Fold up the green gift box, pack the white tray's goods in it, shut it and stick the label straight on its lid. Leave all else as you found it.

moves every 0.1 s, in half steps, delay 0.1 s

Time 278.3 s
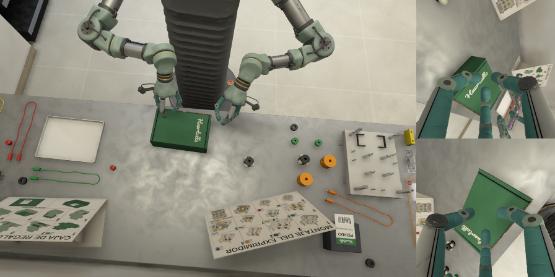C572 R457744353493585447518553583041t500471647i525514647m476514647e398698414 L517741346459565436497429430020t500519645i514492645m484491645e607705408

R428500433455510503500t500506498i495497498m505497498 L454476495475534481500
R428500433455510503500t500502500i498499500m502499500 L456478495477534481500
R426500432455510503500t500504499i494497498m506496498 L456478493477534481500
R426500432455510501500t500498501i501501501m499500501 L456478493477532481500
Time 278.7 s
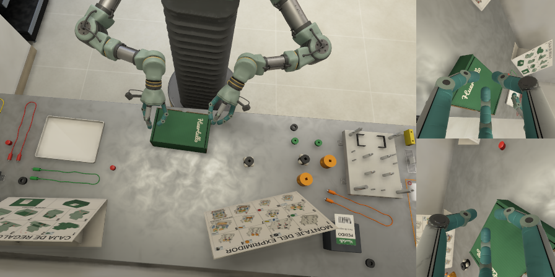C572 R444744340487567427521574564033t500475646i521512646m479512646e392704421 L508737345453561436474421444025t500521646i518490646m482490647e603704404

R429502435455510501500t500499501i501500501 L458478496475532481500
R441500448463508503500i502501501 L456476495475532481500
R459500461473504503500 L458476496475534481500
R478496479485502501500 L456476493477534481500
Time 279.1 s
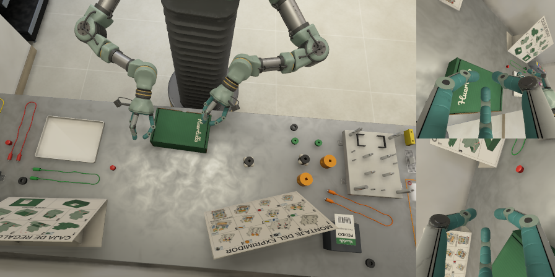C572 R432744329482548414523587544035t500474647i522513647m478513647e389709425 L500734343447557437455418464025t500521646i518490646m482490647e599701400

L458478496477534481500
L458478494477532481500
L458478496475532481500
L456476493475532483500
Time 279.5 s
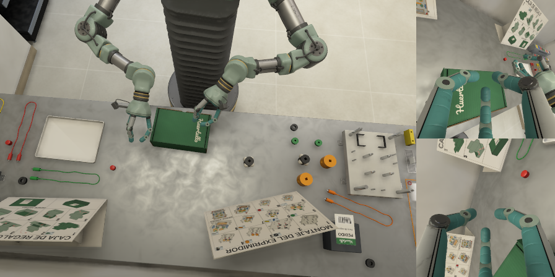C572 R431744328482546413523588542036t500474647i522513647m478513647e389709425 L492730342441555441440421488025t500521646i518490646m482490647e595697396

L458478494477532483500
L464482497481528484500
L474484499486520489500
L485490501491512494500
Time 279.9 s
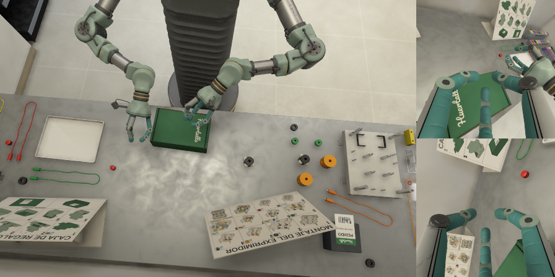C572 R431744328482546413523588542036t500474647i522513647m478513647e389709425 L485727341436553445432427509025t500521646i518490646m482490647e591692392

L493494503
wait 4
L502498502
hold
hold
B500502501
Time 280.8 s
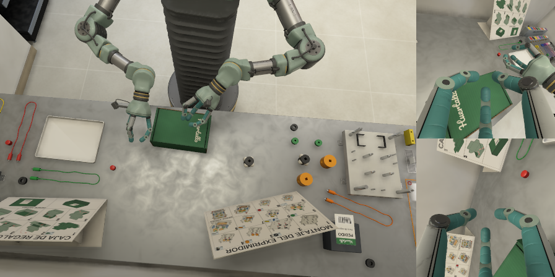C572 R431744328482546413523588542036t500474647i522513647m478513647e389709425 L484726341435553445432428512025t500521646i518490646m482490647e590691392

B502506503
L504498503 B505513506
B507521509
B510528512
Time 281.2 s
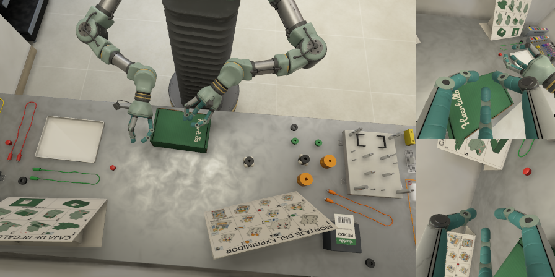C572 R435744325483546413523588542036t500474647i522513647m478513647e395709421 L489726339436553444431428511025t500521646i518490646m482490647e597691391

B512534515
B514540517
L502496502500500500500 B515546520
B517550522
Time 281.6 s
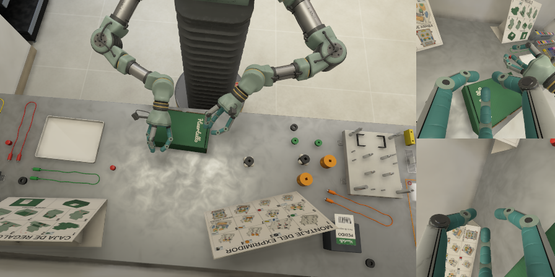C572 R459744314487546412520588543036t500474647i522513647m478513647e415709407 L512727331439553442431428508025t500521646i518490646m482490647e618691388

L501496504 B518555524
B519559526
B520562528
B521564529
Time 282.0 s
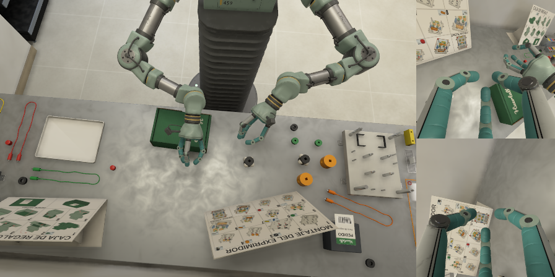C572 R495744301494546411517588544036t500474647i522513647m478513647e445709389 L546726321443553437430428502025t500521646i518490646m482490647e649691386

B522566529
B522568530
B522568530
B522567530
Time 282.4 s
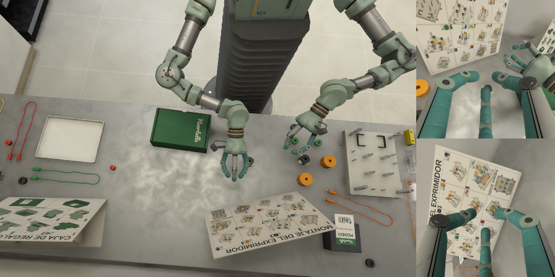C572 R540744287501546411513588546036t500474647i522513647m478513647e482709371 L589727312449553432431428496025t500521646i518490646m482490647e686691386

R501496504498500500500 B522565529
B521563528
R497498504 B520561526
B519557525
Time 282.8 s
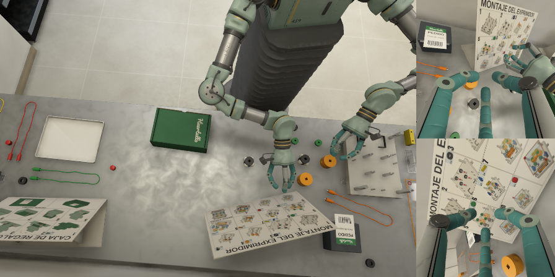C572 R585744279509545411509588546036t500474647i522513647m478513647e519709358 L632727307455553428431428490025t500521646i518490646m482490647e720691390

B517553523
B516548521
B514543519
B513537517
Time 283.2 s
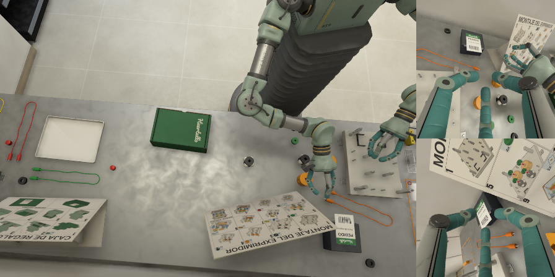C572 R620744275515545412506588546036t500474647i522513647m478513647e547709349 L665727307460553425432428486025t500521646i518490646m482490647e747691394

B511530514
B508523510
B505517507
B504510504
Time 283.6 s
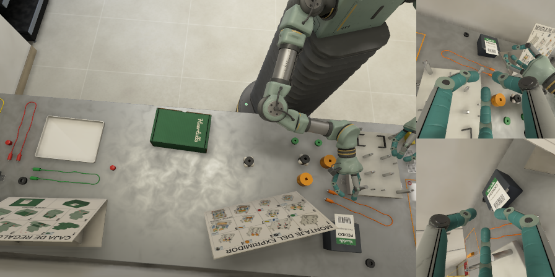C572 R640744273518545413504588547036t500474647i522513647m478513647e562709346 L684727307463553424433428483025t500521646i518490646m482490647e760691397

hold
hold
R494530487490500500500
R497562475479500502500
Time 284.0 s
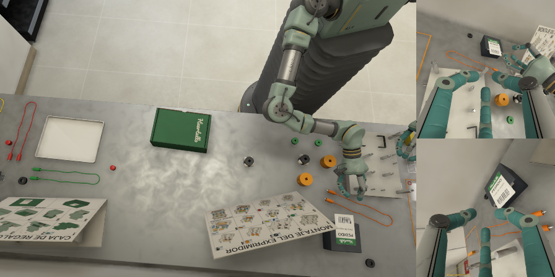C572 R642744273519545413504589546036t500474647i522513647m478513647e564710345 L685726307463553423433428483025t500521646i518490646m482490647e761691397

R500588469475500503500
R502588470473500503500
R501586476473498501500
R499578484475498501500
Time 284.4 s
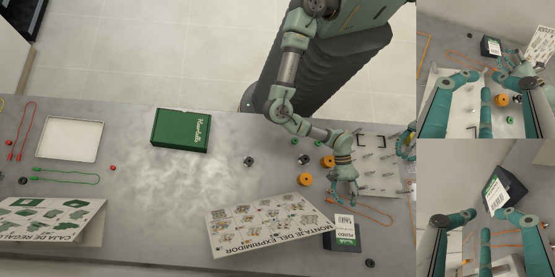C572 R641759267518531407503595532036t500474647i522513647m478513647e570721350 L686727307463553423433428482025t500521646i518490646m482490647e761691397

R497552493484498501500
hold
R498502502496500499500 L497496504
hold
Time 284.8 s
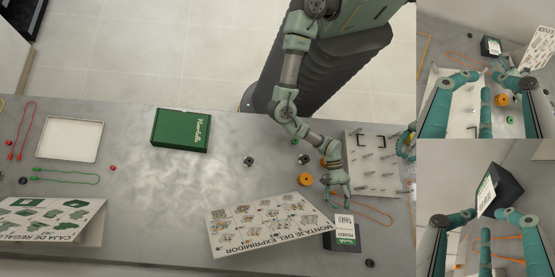C572 R641768265519522404502597523036t500474647i522513647m478513647e573726352 L685726307463553423433428483025t500521646i518490646m482490647e761691397

hold
hold
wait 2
R500494500
hold
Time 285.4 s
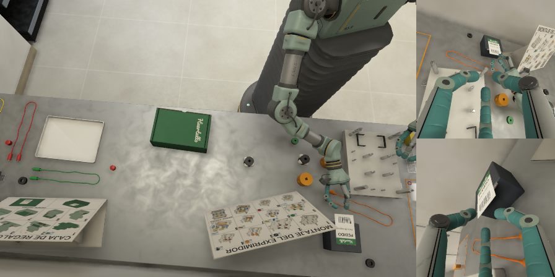C572 R641768265519522404502597522036t500474647i522513647m478513647e574726352 L685726307463553423433428483025t500521646i518490646m482490647e761691397

hold
hold
R498502479t500501500m501500500
R496506456t500505498i495497498m505497498
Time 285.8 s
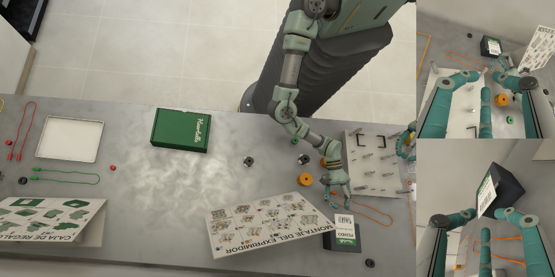C572 R642768264519522404502597522036t500474647i522513647m478513647e574725352 L685726307463553423433428483025t500521646i518490646m482490647e761691397

R496504446t500504500i497498500m503498500
R495502454t500511500i491495500m509495500
R497498473t500511501i491495501m509495501
Rt500504500i497498500m503499500
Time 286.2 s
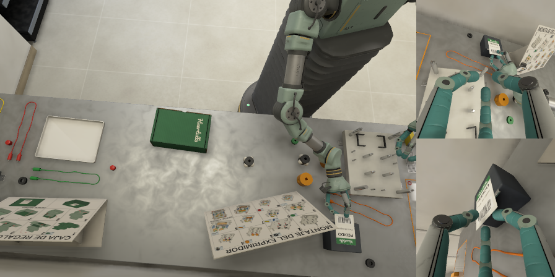C572 R641769255519522404502597522021t500482647i516509647m484509647e580724350 L685727307463553423433428482025t500521646i518490646m482490647e761691397

Rt500505498i494496497m506496497
Rt500503500i497498500m503498500
Rt500503499i497498499m503498499
Rt500504498i495497497m506497497
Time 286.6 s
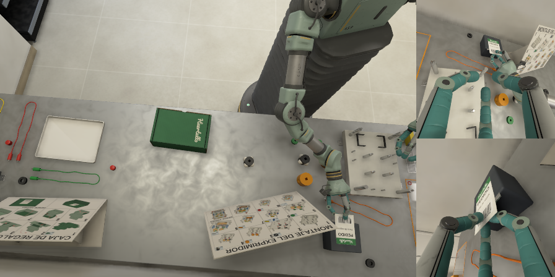C572 R641769254519522404502597522008t500489646i511506646m489506646e580723350 L685726307463553423433428483025t500521646i518490646m482490647e761691397

Rt500500501i499500501m501500501
Rt500502500i498499500m502499499
R498496502t500505498i495497498m506497497
hold
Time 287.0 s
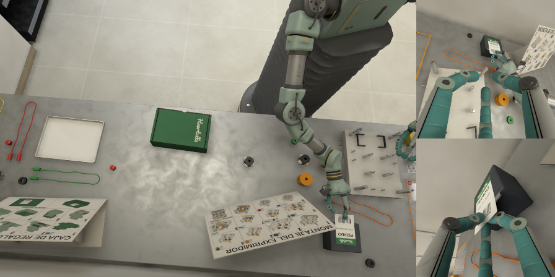C572 R641769254519522404502597522004t500490646i508505645m491506646e580724350 L685726307463553423433428483025t500521646i518490646m482490647e761691397

Ri496498498m504497498
Ri498498499
Rt500503499
R497494504m502498499
R499478506502500500500i498499499
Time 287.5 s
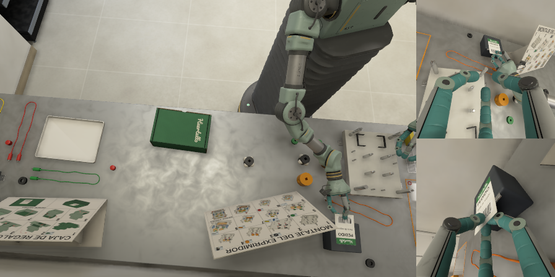C572 R641769254519522404502597522001t500491646i507504645m493505645e580723350 L685726307463553423433428483025t500521646i518490646m482490647e761691397

R498456510504500501500t500502499i499499499m501498499e482476486
R499434516m501499499e471466482
R500420522i500499500m500499500
R501412527t500501500i500500501
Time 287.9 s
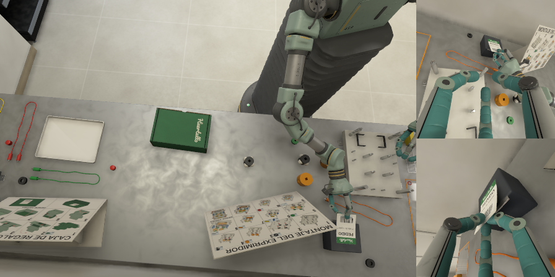C572 R641761256519523405502597524002t500491646i507504645m493505645e574718348 L685726307463553423433428483025t500521646i518490646m482490647e761691397

R502408533
R502410551498498500500
R505414570496494499500m500499500
R507436591496484499500i501500500
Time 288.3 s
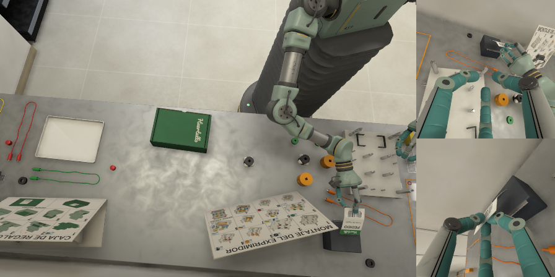C572 R642745263520523405502597524002t500490646i507505646m493505645e566714347 L685726307463553423433428483025t500521646i518490646m482490647e761691397

R508460605496472499500m499500501e437486512
R510480614498464500500t500501500
R510488616498460500500
R512492616498458500500
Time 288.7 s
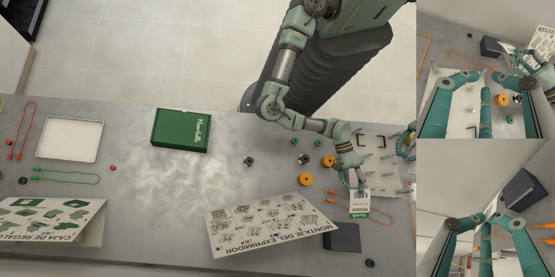C572 R644738282536521409498597522003t500490647i508505646m492505646e553712350 L685726307463553423433428483025t500521646i518490646m482490647e761691397

R512494616498458500500
R514494617498458500500
R511496610498460500500
R508496575498472500500
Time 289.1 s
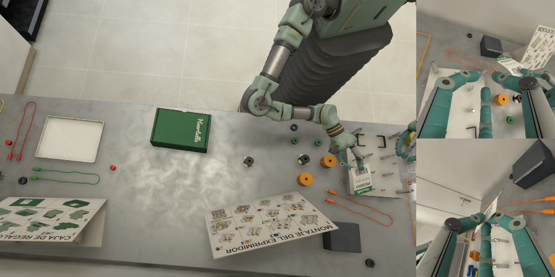C572 R647737303558521421492598520003t500491647i508505646m492505646e543710355 L685726307463553423433428483025t500521646i518490646m482490647e761691397

R503496537
hold
hold
hold
